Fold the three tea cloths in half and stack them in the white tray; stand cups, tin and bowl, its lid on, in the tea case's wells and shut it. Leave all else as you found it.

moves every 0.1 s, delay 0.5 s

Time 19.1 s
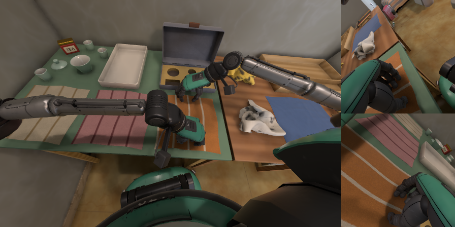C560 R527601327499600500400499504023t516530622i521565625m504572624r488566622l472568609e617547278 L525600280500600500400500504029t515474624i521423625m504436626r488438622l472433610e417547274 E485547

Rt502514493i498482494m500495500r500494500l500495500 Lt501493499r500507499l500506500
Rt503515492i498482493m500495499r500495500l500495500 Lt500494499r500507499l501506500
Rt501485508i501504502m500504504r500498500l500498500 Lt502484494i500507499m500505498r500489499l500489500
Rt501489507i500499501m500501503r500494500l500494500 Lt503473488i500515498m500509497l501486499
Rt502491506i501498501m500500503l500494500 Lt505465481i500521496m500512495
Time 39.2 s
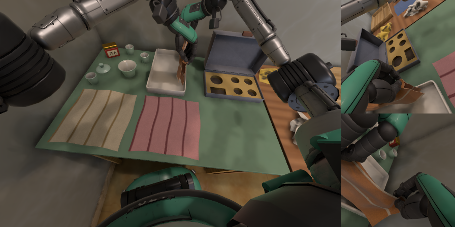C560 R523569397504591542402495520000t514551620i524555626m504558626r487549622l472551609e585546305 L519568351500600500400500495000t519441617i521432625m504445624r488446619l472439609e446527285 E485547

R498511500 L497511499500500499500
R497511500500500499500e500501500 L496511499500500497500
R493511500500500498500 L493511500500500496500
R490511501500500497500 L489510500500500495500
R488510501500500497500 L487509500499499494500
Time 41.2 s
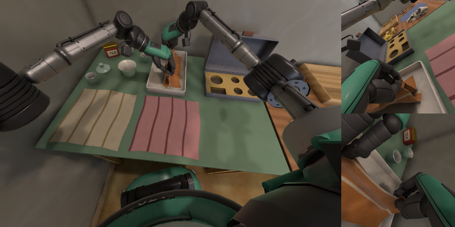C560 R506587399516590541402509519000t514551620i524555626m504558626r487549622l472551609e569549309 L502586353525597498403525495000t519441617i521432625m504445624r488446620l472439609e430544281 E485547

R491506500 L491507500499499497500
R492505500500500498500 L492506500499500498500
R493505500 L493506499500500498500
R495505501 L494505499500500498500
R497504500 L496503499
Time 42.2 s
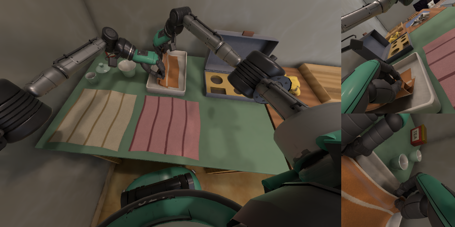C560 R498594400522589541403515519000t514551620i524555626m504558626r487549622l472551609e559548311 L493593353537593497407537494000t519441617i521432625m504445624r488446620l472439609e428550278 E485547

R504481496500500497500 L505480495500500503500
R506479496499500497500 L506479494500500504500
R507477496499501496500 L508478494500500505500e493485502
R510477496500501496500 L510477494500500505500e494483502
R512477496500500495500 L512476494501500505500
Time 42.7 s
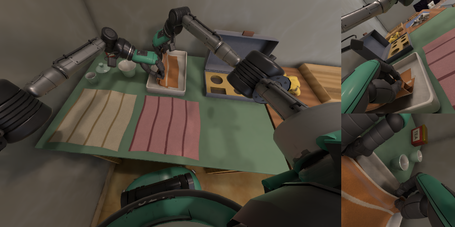C560 R498592399523588541403517519000t514551620i524555626m504558626r487549622l472551609e560548311 L494591353536593497407536494000t519441617i521432625m504445624r488446620l472439609e427549278 E485547

R514476496499500495500 L514476494501500505500
R516476496499500495500 L517476494500500505500
R519476497500500496500 L519476495500500505500
R522478497500500496500 L524477496500500505500
R526479498500500496500e516488499 L527478497500500505500
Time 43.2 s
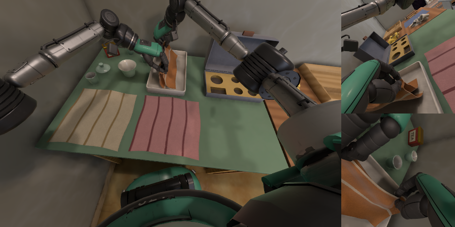C560 R502581397529587540405523520000t514551620i524555626m504558626r487549622l472551609e563543312 L498581350529596498404529495000t519441617i521432625m504445624r488446620l472439609e424542279 E485547

R527484498499500497500 L528483497500500504500
R528490498499500497500 L528489496501500504500
R528496498499500497500 L527496496
R527499498 L527498496e516494504
R526500498500500498500 L526500497e516496504
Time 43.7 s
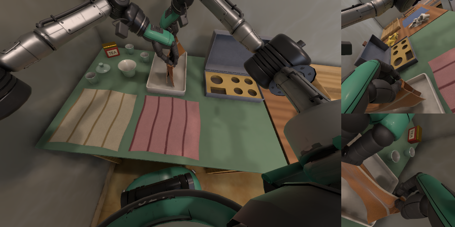C560 R512571396535585540406530519000t514551620i524555626m504558627r487549622l472551609e569539312 L507570349521598498402520495000t519441617i521432625m504445624r488446620l472439609e429535282 E485547

R526501497 L526501497e517497503
R525503497 L525503496e516497503
R523504498500500499500 L523503496e515493502
R521505498 L520504497e513495501
R517504499500500499500 L517503497
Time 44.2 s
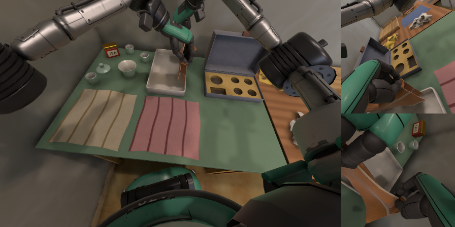C560 R525568395538584539408533519000t514551620i524555626m504558627r487549622l472551609e577538310 L520567348517599499402517495000t519441617i521432625m504445624r488446620l472439609e438531284 E485547

R511504499 L511503497
L505501498
hold
hold
hold
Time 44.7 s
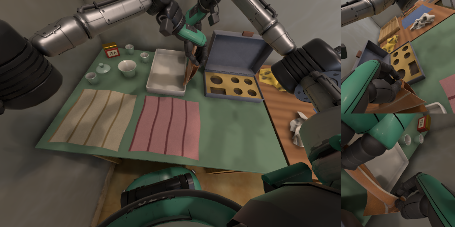C560 R536570394540583539408535519000t514551620i524555626m504558627r487549622l472551609e585539307 L531569347517599499402517495000t519441617i521432625m504445624r488446620l472439609e445529285 E485547

R502503500 L501503499
R502507500 L502507499
R503510500 L502510498
R502510500 L502511498
R502511499 L501511498
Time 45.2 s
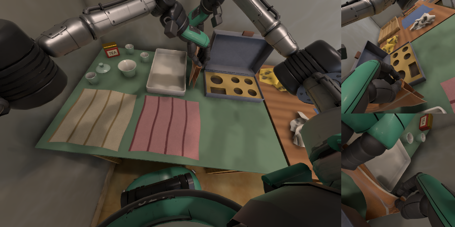C560 R536571394540583539408535519000t514551620i524555626m504558627r487549622l472551609e585539307 L532569347517599499402517495000t519441617i521432625m504445624r488446620l472439609e446530285 E485547

R501512499500500499500 L501512498
R500514500 L500513499499500499500
R498515501 L498515499499500498500
R496516501 L496515499500500496500
R494515500 L494515499500500496500
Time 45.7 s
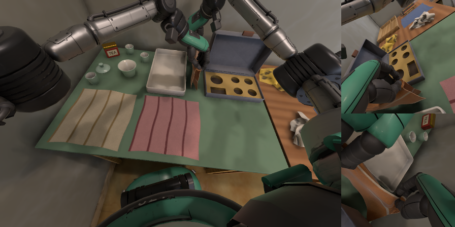C560 R537575393540583539408535519000t514551620i524555626m504558627r487549622l472551609e586541306 L533574347517598499402517495000t519441617i521432625m504445624r488446620l472439609e447532285 E485547

R492513500 L491514499499500495500
R491512501 L489512499499500495500
R488511501 L487510500499500496500
R485509502 L484508500500500496500e485507497
R483507502 L482508500500500496500
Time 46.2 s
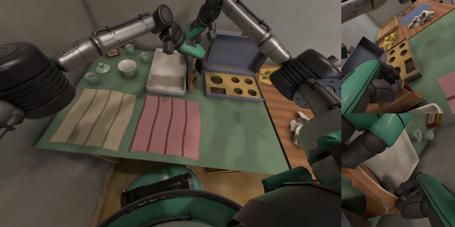C560 R536582394541583539409536519000t514551620i524555626m504558627r487549622l472551609e585544306 L532581347521598499402521495000t519441617i521432625m504445624r488446620l472439609e445538284 E485547

R481505502 L480507500500500496500
R481505501500500501500 L481505500499500496500
R482504501500500502500 L481504500499500497500
R483504502501500503500 L481503500499500497500
R482503502501500503500 L481503500499500498500
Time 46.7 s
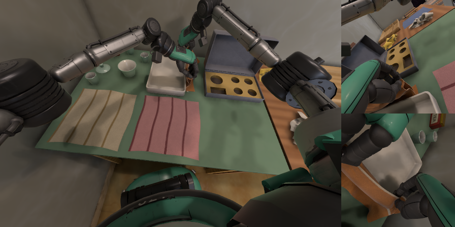C560 R529587394540583539409536519000t514551620i524555626m504558627r487549622l472551609e581546307 L524586348529596498404529495000t519441617i521432625m504445624r488446620l472439609e439543283 E485547

R481502501500500503500e490499503 L481503500499500497500
R482502502500500503500e490498503 L481502501
R482502502501500503500 L481503500500500498500
R482502502501500503500 L481503500500500498500
R483503501500500503500 L482504500500500497500
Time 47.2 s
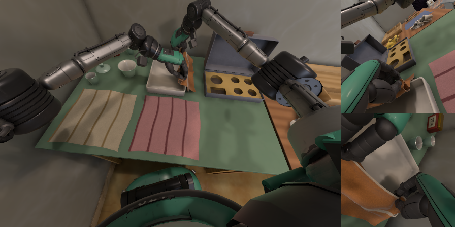C560 R520589395538584539407533519000t514551620i524555626m504558627r487549622l472551609e575547309 L516588348534594497406534494000t519441617i521432625m504445625r488446620l472439609e433546281 E485547

R483503501500500504500 L482503500e491501497
R485503502501500504500 L483503500499500499500
R485503502501500504500 L484503500499500499500
R486504502501500503500 L485504500
R486504501500500503500 L485504500500500499500
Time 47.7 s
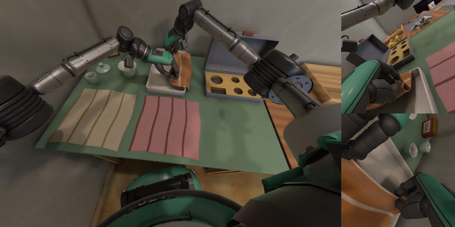C560 R511590396534586539406528519000t514551620i524555626m504558627r487549622l472551609e569547310 L507589349538593497408538494000t519441617i521432625m504445624r488446620l472439609e428549279 E485547

R487504501500500503500 L486504500
R488504501500500504500 L487504500500500499500
R489504501501500504500 L488504500
R491504501501500503500 L489504499
R492504501501500503500 L490504499499500500500
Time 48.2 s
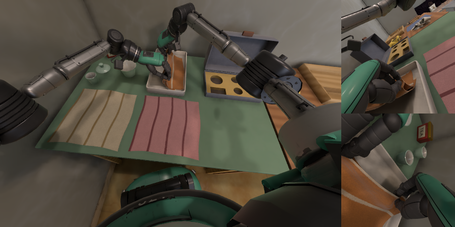C560 R504593397529587540405522520000t514551620i524555626m504558627r487549622l472551609e565548310 L499591350540592497408539494000t519441617i521432625m504445624r488446620l472439609e425550277 E485547

R493504501 L492504499
R496503501500500502500 L495503499
R498501500
hold
hold
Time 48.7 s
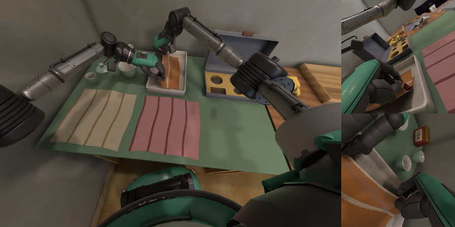C560 R498595397524588540403517520000t514551620i524555626m504558627r487549622l472551609e562549310 L493593350541591497409540494000t519441617i521432625m504445624r488446620l472439609e423551276 E485547

hold
Rt505520488i496482491m500488494r500503500l499502500 Lt500488492i499516495m500507496r500499501l500499500
Rt503500498i497497497m500499497r500508500l499507501 Lt498508502i499507498m500496499r500491502l499493501
Rt502477504i497514500m500512499r500518500l499520501 Lt496531507i500498500m500486501r500483502l500489501
Rt502468505i498517500m501516499r500520500l500520500 Lt497535507i500494500m501486500l501488500
Rt503466505i498519500m501515500 Lt497537505i500492501m501483501r500490500l501490499
Rt501482502m500508500r500510500l501508499 Lt499519502m500491501r500493500
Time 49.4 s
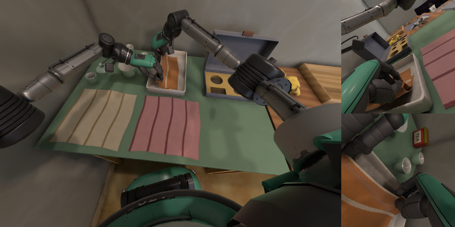C560 R497595397522589540403515520000t514551620i524555626m504558627r487549622l472551609e561550310 L492594350541591497409540494000t519441617i521432625m504445624r488446620l472439609e423551276 E485547

Rt500495500i500504500m500506500r500506500l501505499 Lt499513501
Lt500510501
hold
R499500500t500501500i500499500m500504501l500501500 Lt500510501
Lt500510500
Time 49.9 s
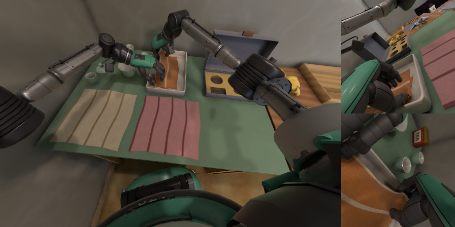C560 R497595397522589541403515520038t515520624i521573625m504572625r487570622l472572610e561550310 L492594350541591496409540494032t515474624i521426625m504428625r488429622l473425609e423551276 E485547

Lt500510500
hold
Lt500510500
R498499500500500500500m500504501 L497502501500500501500
R497498500500500502500 L497502501500500503500
R496497501500500503500 L497502500501500506500
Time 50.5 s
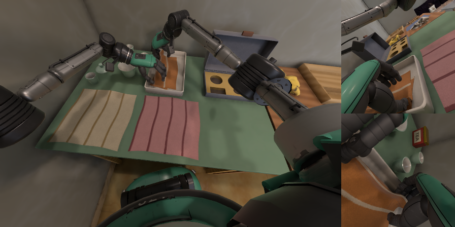C560 R497595397522589540403515520040t515519624i521575625m504574625r487575622l472577609e561550310 L493594350540591496409540494039t515480624i521425626m504425626r488425622l473424609e423551276 E485547

R496497501500500504500 L496501500501500508500
R495496501501500505500m500499500 L496500500501500509500
R494495500501500506500m500498500 L496498501501499509500
R494494500501500506500m500497500 L497498500501500510500t500503500e498485503
R493492500501500506500 L496498501501500511500t500501501
R493491501501500507500 L496498500501500512500t500499501
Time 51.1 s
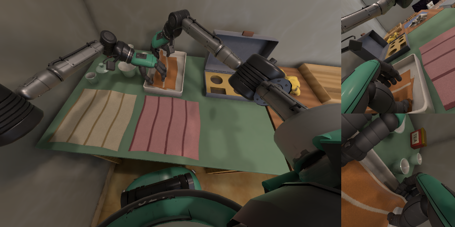C560 R496594397519590540403511520042t515519624i521574625m504578626r487575622l472577609e561550310 L492594350533594497406533495044t515484624i521425626m504425626r488425622l473424609e423549277 E485547

R494490500500500507500 L495498500501500512500t500497500
R496489500500500506500 L492497500502500512500t500497500
R498488499 L490496501502500512500t500497500
R499487499501500502500 L488492501501500512500t500499500
R500486498 L488487501500500510500
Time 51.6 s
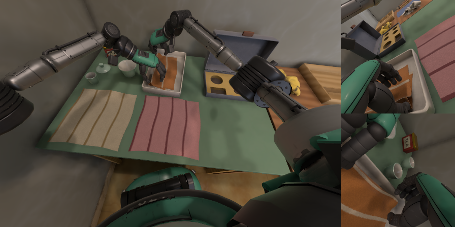C560 R492591398508591542402499520041t515519624i521574625m504575626r487575622l472577609e562551309 L490594350514599499401514495045t515486625i521425626m504425626r488425622l473424609e423543278 E485547

R501485497500500500500 L490482501t499504500
R501484496 L494479500500500501500
R501484496 L498477500500500498500t499501500
R501485495 L500476500500500497500
R502486495 L500477500500500497500t500499500e497490499
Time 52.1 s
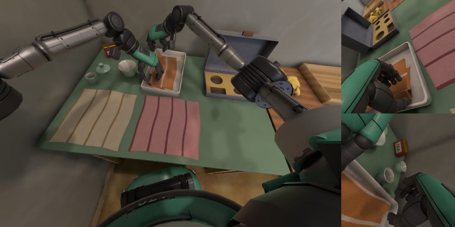C560 R491585397503590542402494520041t515519624i521574625m504575626r487575622l472577609e564551309 L484591351496600500400496495039t516479624i521425626m504425626r488425622l473424609e423536280 E485547

R502487495 L500478499500500497500e497490500
R501490496 L500483499e498492500
hold
L500498500
hold
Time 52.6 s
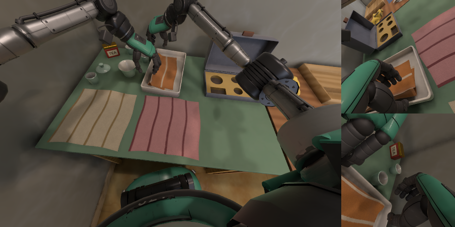C560 R492578395504591542402495520041t515519624i521574625m504575626r487575622l472577609e566549310 L483580351498600500400498495041t515481625i521425626m504425626r488425622l473424609e421532279 E485547

hold
hold
hold
hold
R500499500
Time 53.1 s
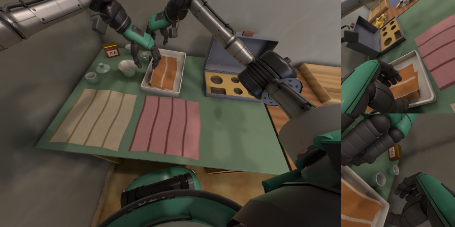C560 R492576394504591542402495520041t515519624i521574625m504575626r487575622l472577609e567548310 L483576351500600500400500495040t515481625i521425626m504425626r488425622l473424609e420529279 E485547

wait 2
L502499500500501502500t500505500i500495500m500495500r500495500l500495500
L505499500500502505500t500510500i500490500m500490500r500490500l500492501
L507500500500503508500
L507501500500503510500i500495500
L507502500500503512500l500497500
L506503499500503513500
L506504500501503513500
L505505500501504513500
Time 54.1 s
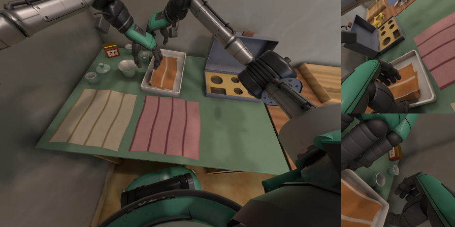C560 R492575394504591542402495520041t515519624i521574625m504575626r487575622l472577609e567548310 L484576351492600500400492498058t515489625i521416626m504416626r488416622l473416610e423528280 E485547

L505507500501504513500
L504508499500504514500
L503509499500503513500
L503510499500503512500
L501514500501502508500
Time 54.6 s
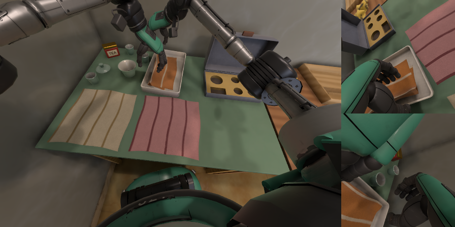C560 R492575394504591542402495520041t515519624i521574625m504575626r487575622l472577609e567548310 L486578351473596502404473502060t515491625i521416626m504415626r488415622l472413610e433524283 E485547

L500518500
L498521500500501501500e500517500
L498521500e499520499
L496515500
L494507500
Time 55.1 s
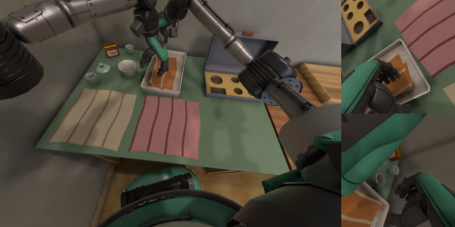C560 R492575394504591542402495520041t515519624i521574625m504575626r487575622l472577609e567548310 L487583351454589504412454507060t515491625i521416626m504415626r488415622l472413610e443524285 E485547

L492502500
L491502500
L489501501
L489500501
L488500500
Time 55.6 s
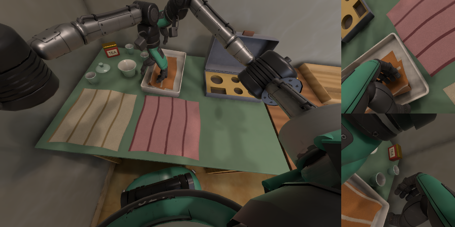C560 R492575394504591542402495520041t515519624i521574625m504575626r487575622l472577609e567548310 L485591351453588504412453508060t515491625i521416626m504415626r488415622l472413610e442530285 E485547

L488500500
L488500501
L490499501
L491499501
L493499500
